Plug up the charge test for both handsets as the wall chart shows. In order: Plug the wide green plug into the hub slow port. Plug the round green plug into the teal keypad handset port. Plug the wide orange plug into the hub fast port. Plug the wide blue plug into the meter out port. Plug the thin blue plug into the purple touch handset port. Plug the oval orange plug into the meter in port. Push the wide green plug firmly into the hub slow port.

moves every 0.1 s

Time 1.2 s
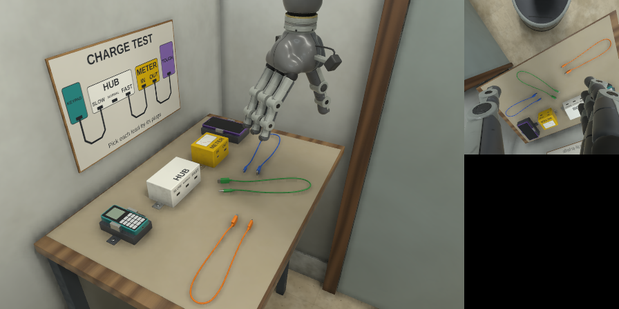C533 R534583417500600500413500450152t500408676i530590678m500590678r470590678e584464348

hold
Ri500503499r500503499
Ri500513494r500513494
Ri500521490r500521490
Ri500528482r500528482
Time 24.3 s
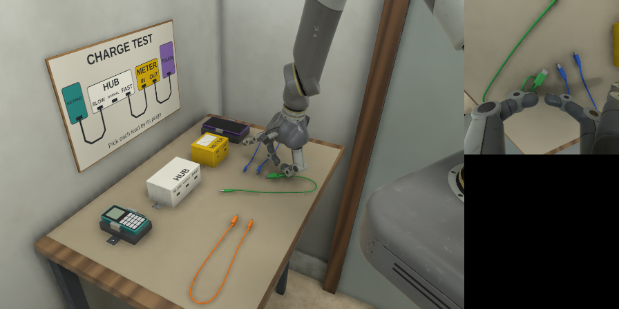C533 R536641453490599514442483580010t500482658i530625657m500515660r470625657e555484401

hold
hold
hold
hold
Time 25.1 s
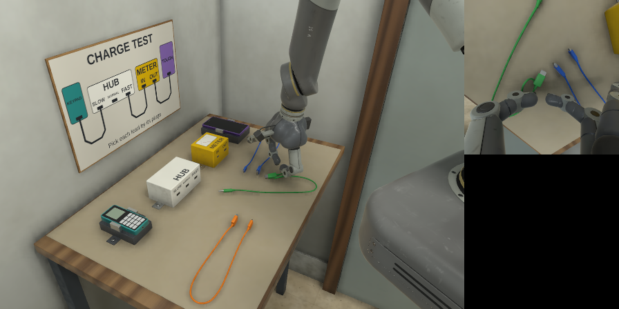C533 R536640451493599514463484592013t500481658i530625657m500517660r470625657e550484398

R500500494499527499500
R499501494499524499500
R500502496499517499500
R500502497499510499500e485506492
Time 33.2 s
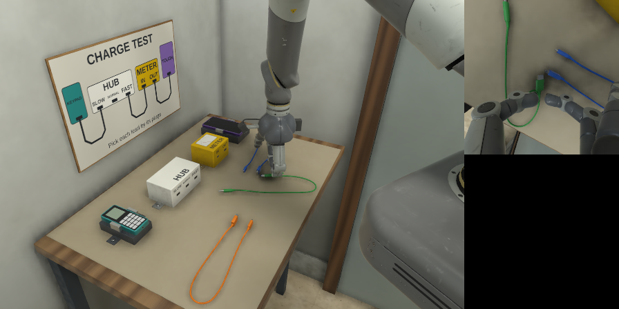C533 R531642451500600496493504600009t500483658i530625657m500515660r470625657e533494394

R495506507
R497504504
R499504500
R500505496
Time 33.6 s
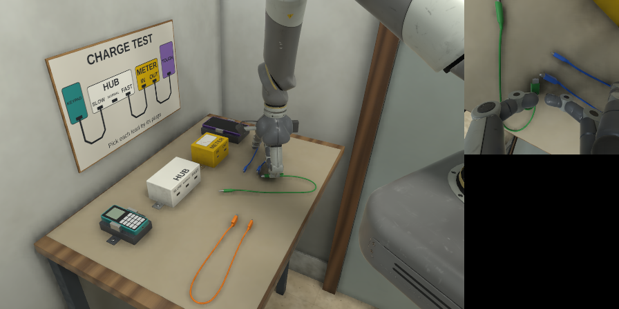C533 R530644452500600496493504600009t500483658i530625657m500515660r470625657e532497395

R501506492
R501504494
hold
hold
Rt500499501
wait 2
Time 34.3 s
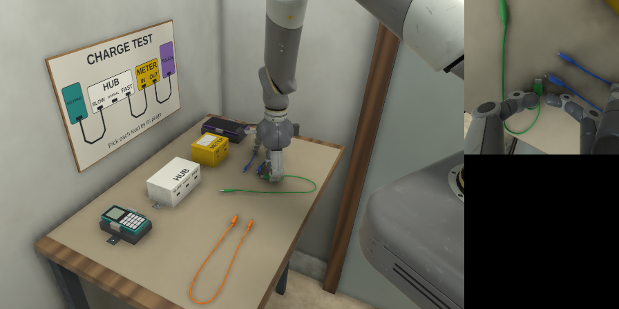C533 R530646450500600496493504600009t500483657i530625657m500515660r470625657e532497395

R500500498t500499502
R500500497
R500501496
R501502496t500498502
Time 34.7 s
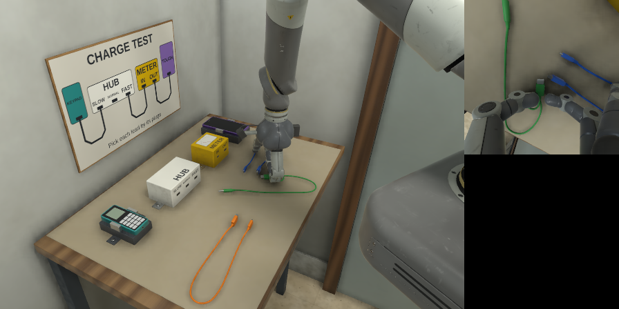C533 R530646449500600496493504600008t500483657i530625657m500515660r470625657e532496394

R501503496
R500504497501500500500
R500504498507500501500
R500504499512500501500t500498502
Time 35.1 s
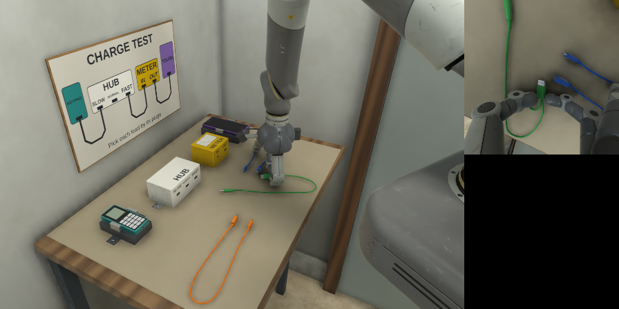C533 R531647448499600503493497600010t500482658i530625657m500516660r470625657e532495394

R500501499509500500500t500499501
hold
Rt500499501
R500502500
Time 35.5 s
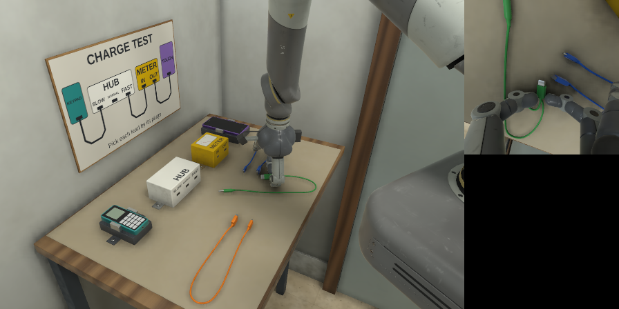C533 R531646448499600508492492599010t500482658i530625657m500516660r470625657e532493392

Rm500496500
Rt500499500m500499500
Rt500503499i500498502m500495498r500497502
Ri500497503r500495504
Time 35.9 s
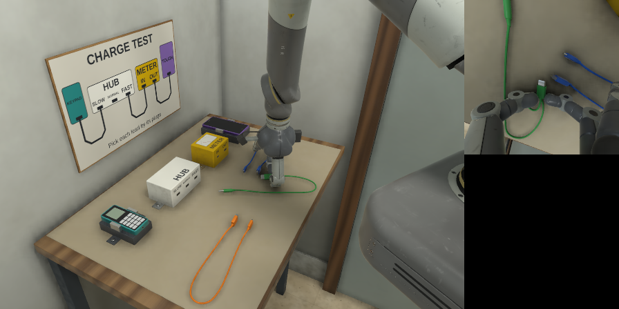C533 R531647448499600508492492599009t500482657i530624657m500515660r470624657e532493392

Rm500494497r500495504
R500499501t500504499i500497503
R500496501i500497502m500493497r500497503
R500493501t500505498i500497502m500493497r500496503
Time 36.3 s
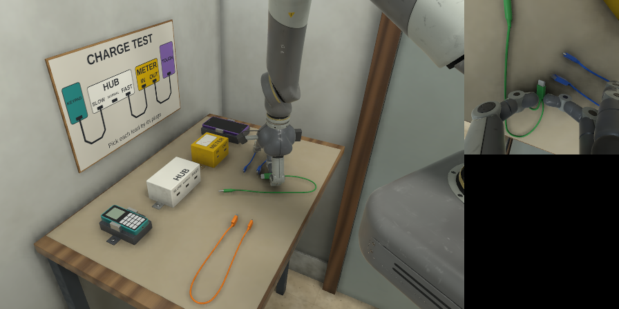C533 R531646448499600508493492599007t500482658i530620661m500513659r470619661e532492392

R500490500t500506497i500498501m500492497r500495504
R500490500t500507496m500492497r500495504
R500492500
R500495500t500508495i500504497m500493497r500496503
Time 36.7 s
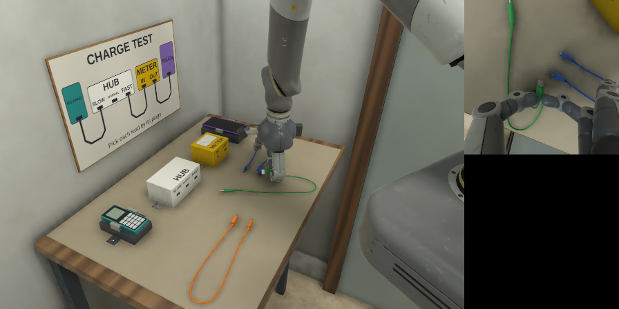C533 R531642448499600508492492599004t500483659i530613667m500510657r470614666e533489389

hold
Rt500510495i500504497m500492497r500497502
hold
R500501500t500511494i500501499m500490497r500497502
